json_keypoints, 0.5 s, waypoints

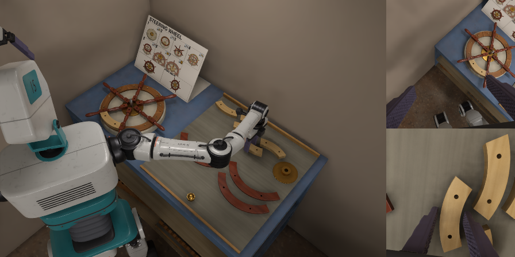R 53 -770 30, 0 0 -100, 41 -91 0, 46. L 417 51 529, 27 -25 -93, -23 -95 19, 128. Base. Camera -639 -185 1311, 55 -24 -80, -39 -92 0
{"right": {"points": [53.3, -770.1, 150.3, 39.3, -739.7, 30.4, 66.7, -800.0, 30.3]}, "left": {"points": [384.4, 81.1, 641.0, 399.7, -19.2, 543.2, 434.1, 122.0, 515.5]}, "base": [0.0, 0.0, 0.000]}

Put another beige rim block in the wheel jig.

{"right": {"points": [52.7, -769.1, 147.4, 47.5, -757.7, 27.3, 58.4, -781.6, 27.5]}, "left": {"points": [384.8, 81.6, 640.9, 399.9, -19.1, 543.4, 434.1, 122.1, 515.2]}}
